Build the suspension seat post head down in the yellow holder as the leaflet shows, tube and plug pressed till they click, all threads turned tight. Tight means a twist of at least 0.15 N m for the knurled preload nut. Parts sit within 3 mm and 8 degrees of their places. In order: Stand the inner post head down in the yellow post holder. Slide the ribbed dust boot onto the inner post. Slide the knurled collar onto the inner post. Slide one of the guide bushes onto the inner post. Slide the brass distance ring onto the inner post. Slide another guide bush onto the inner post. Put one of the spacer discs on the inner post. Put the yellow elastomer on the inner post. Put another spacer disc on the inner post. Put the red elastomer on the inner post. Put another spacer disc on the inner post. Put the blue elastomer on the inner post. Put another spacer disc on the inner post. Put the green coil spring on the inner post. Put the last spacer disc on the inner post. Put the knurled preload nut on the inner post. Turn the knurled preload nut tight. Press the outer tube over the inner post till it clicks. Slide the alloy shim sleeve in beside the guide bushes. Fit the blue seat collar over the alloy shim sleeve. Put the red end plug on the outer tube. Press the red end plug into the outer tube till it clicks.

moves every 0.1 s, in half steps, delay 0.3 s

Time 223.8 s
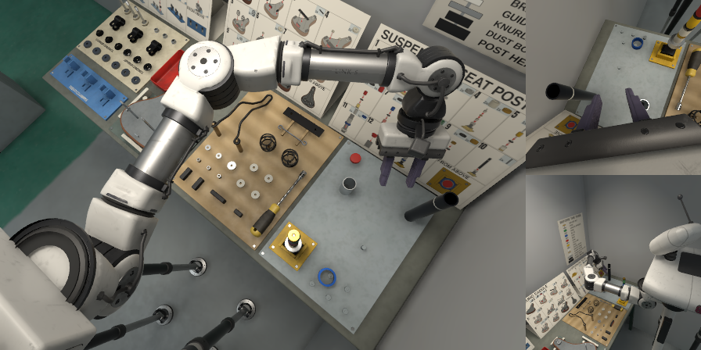C571 R556652292498582443400500504043e467602328

R563560491483468497500e518548487
R557550490485472497500
R543534488491478496500
R527520491493484495500
R513508494
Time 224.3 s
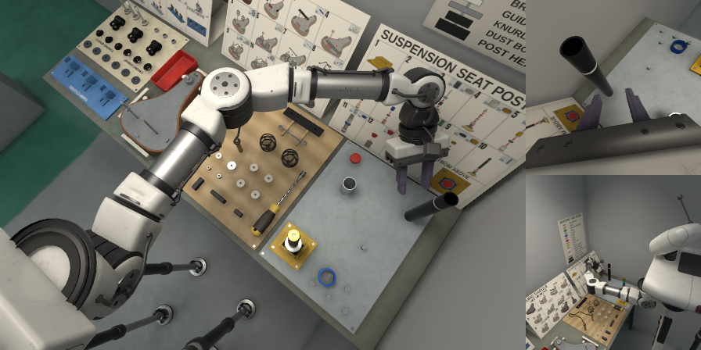C571 R571667292516573433403499475043e472616325

hold
hold
hold
hold
hold
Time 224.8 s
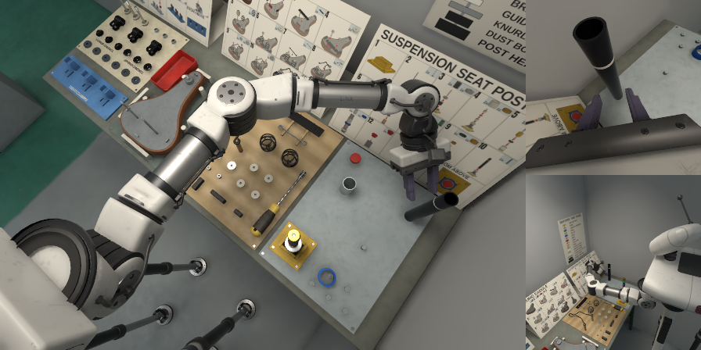C571 R575670290522570433405500469043e472619324

R503502491
R507506481
R510510464
R513512457
R511510461
R509504472
hold
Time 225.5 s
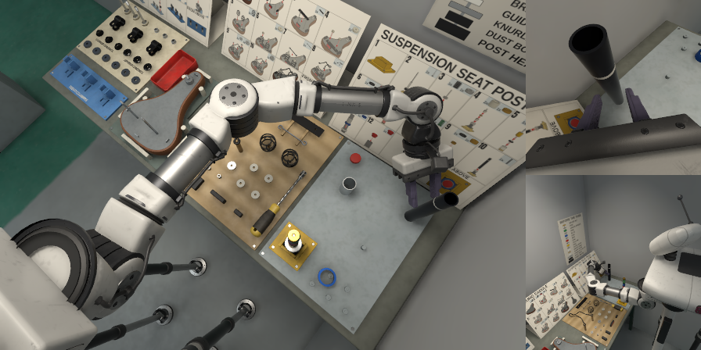C571 R577672284522571433405500469043e474620323

R501500494
R500500500
R500500500500500500460
R500500500500500500460
R500500500500500500460
hold
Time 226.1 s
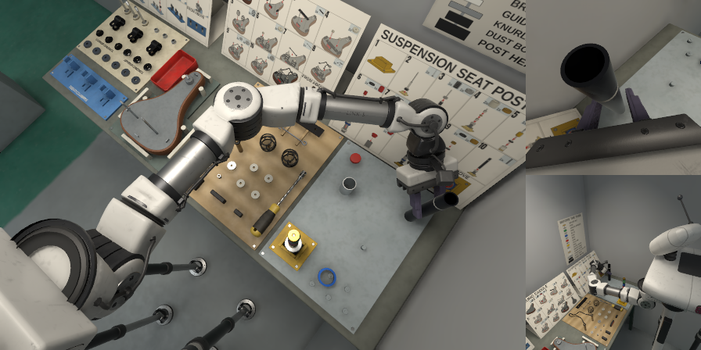C571 R578672281522571433405500469043e475620322

R500500500500500500463
R500500500
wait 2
R500486500
R500470500
R500448500e499468504
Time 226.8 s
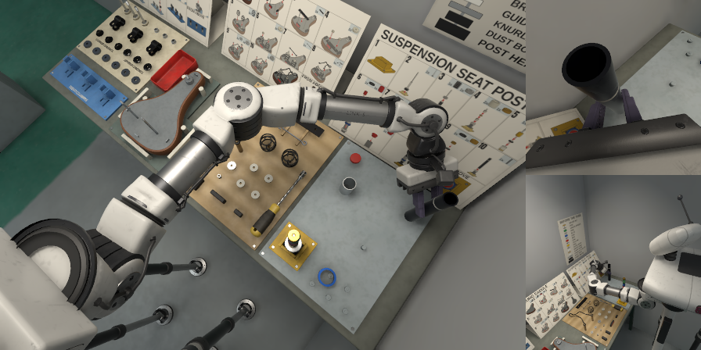C571 R578672281522571433405500469029e475620322

R496436501e495460507
R481430497500498500500e477456518
R462434495500494500500
R442426496500492500500
R428416497498494500500
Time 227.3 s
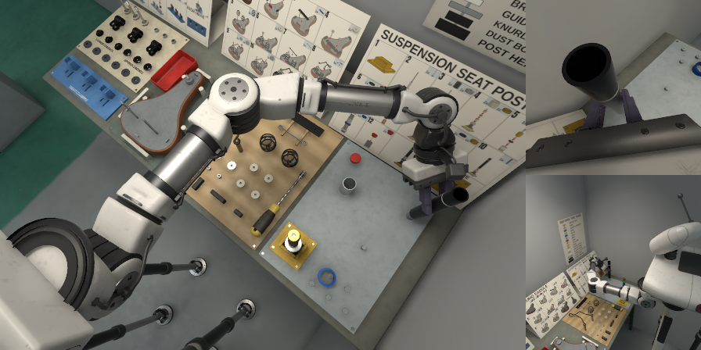C571 R576660280523571433405500468029e473613324

R420414498498496500500e421446535
R417416501e424446528
R415418501
R411422502500504500500
R407424505
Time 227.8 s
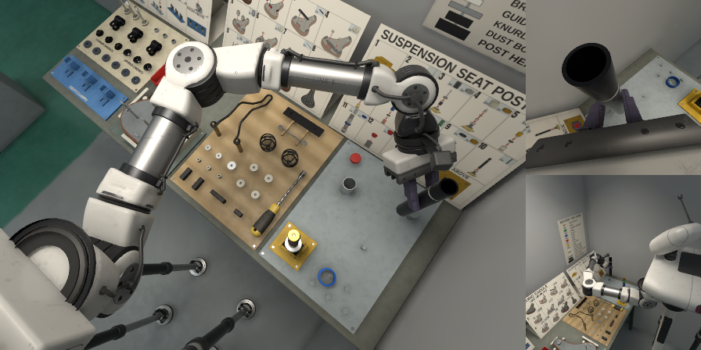C571 R559640280526571434407500463029e455600333

R407426505498506500500
R405428501e420468506
R404430499498504500500
R402430497500504500500
R404432497
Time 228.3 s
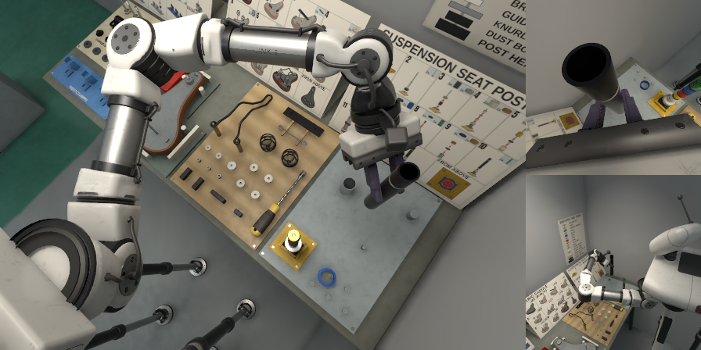C571 R536621280525571434406500466029e434592337

R410438496
R420444494
R439458491e452486490
R462474491e470490493
R483488495e487494496
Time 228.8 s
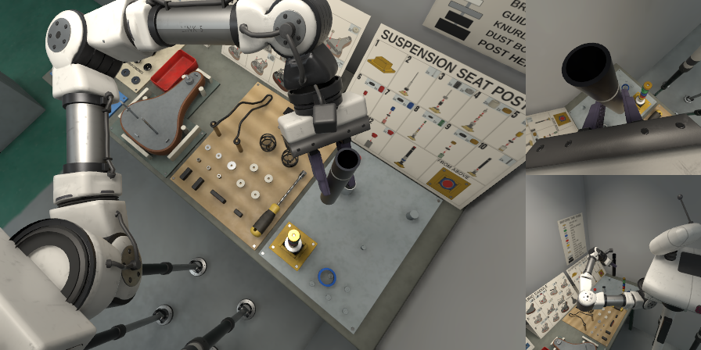C571 R513605279524571434406501467029e413587336

hold
hold
hold
R497500492
R491500483
R484500466e498512502
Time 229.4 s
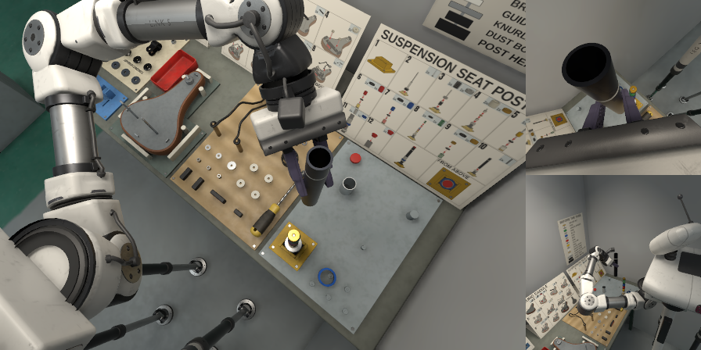C571 R507602278523571433406500467029e409586335

R477502453e503526506
R474504444
R474504444
R478504455
R484506470
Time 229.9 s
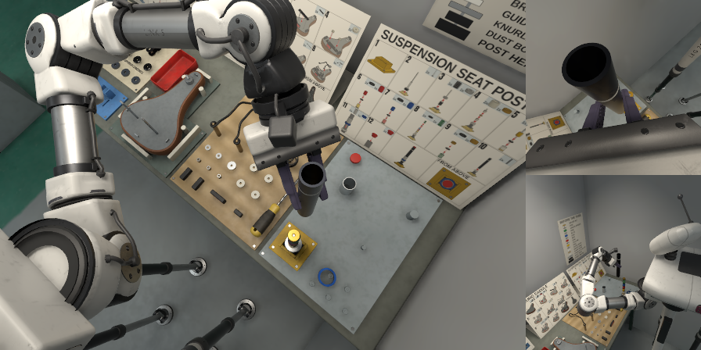C571 R504602270523571433406500467029e408589335

R494512487
R497516494
R500518500
R500518500
R500516500
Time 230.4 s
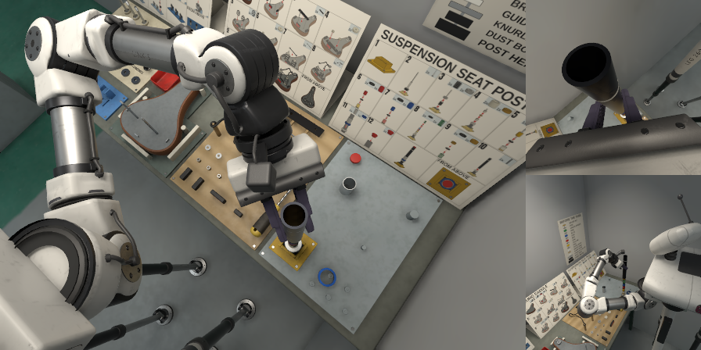C571 R500605262523571433406500467029e407589335

R500514500
R500510502
hold
hold
hold
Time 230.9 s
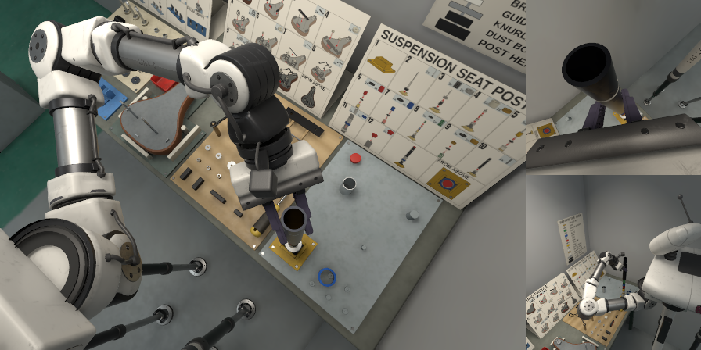C571 R500609262523571433405500467029e406591336

R500506500500504500500
R500516498500508500500
R498532498500514500500
R498544500500518502500
R498554500500522502500e526528508
R500558500500526500500
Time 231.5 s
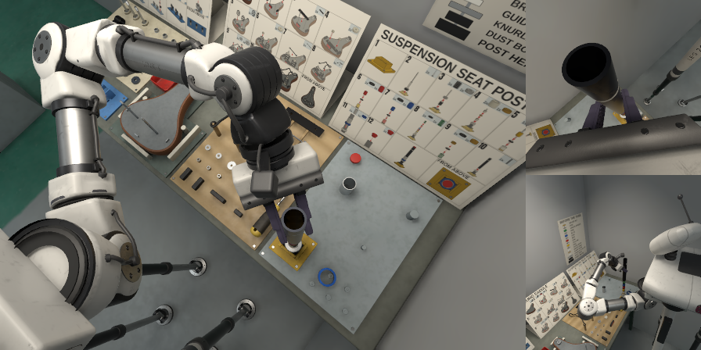C571 R500611262521571432404500471029e408594336

R498560498500526500500
R498560500500526500500
R498560500502524500500
R498556500502524500500
R498544498500520500500
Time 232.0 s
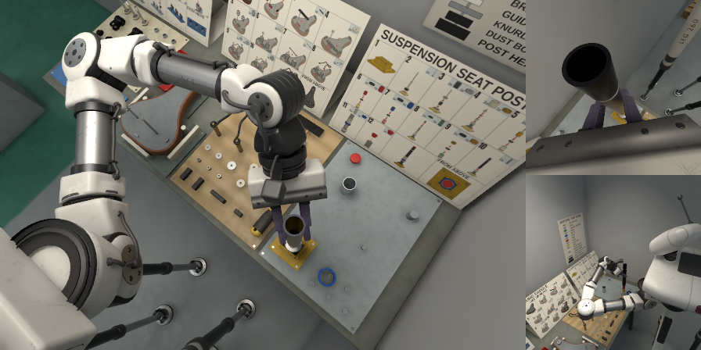C571 R499626261506570429400500491029e415603338

R498548500502518500500
R500532500502524500500
R498516500502532500500e549500499
R498512500502538500500
R498514502502538500500
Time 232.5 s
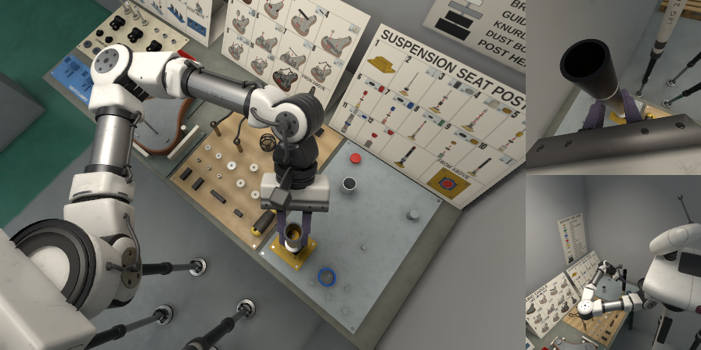C571 R499638261493570429401500510029e423610339

R498516502500538500500
R498516500502540500500
R498522500504540499500
R498528500504540499500
R498532500504540497500
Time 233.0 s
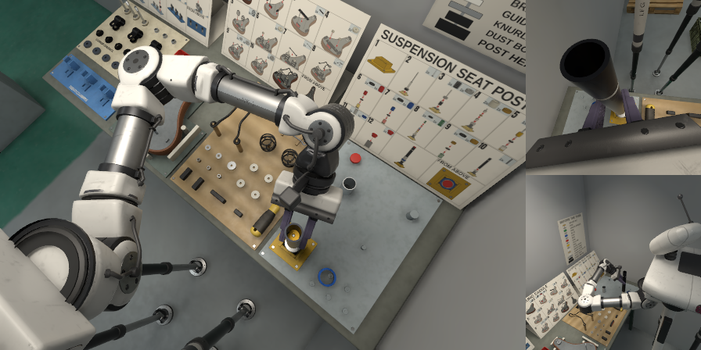C571 R498640262470570435409500542029e437611338

R498522498500540498500
R498512500500540498500e548494487
R500514500500540498500e550480485
R500520502502540498500e546466486
R500524502502536498500
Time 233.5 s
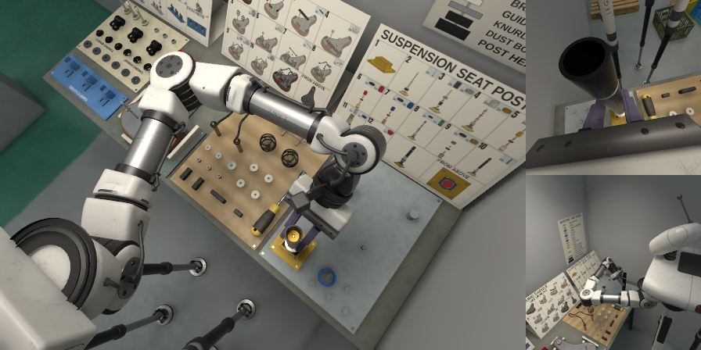C571 R498645262449570450429500571029e450613335

R500514500500522498500
R500512500
R500514500500502498500
R502514500
R502512500
